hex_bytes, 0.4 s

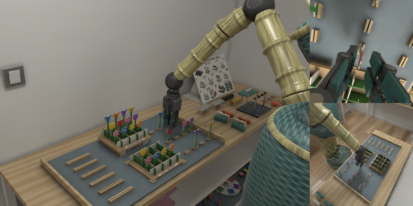R 114 704 1276, 0 100 0, 71 0 -70, 24. Base. Camera 833, 2 42 91, 100 -5 0

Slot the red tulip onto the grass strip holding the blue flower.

80480384F800800800C92800800800
